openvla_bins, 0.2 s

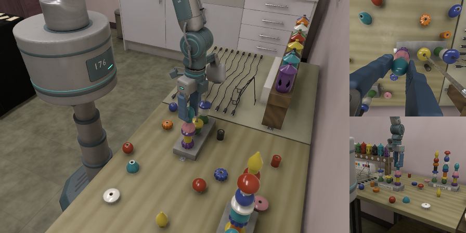R 60 -16 903, -1 78 63, 68 -46 57, 35. Base. Camera 731, 0 -78 -62

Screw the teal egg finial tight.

132 132 124 128 193 179 0 128 128 128
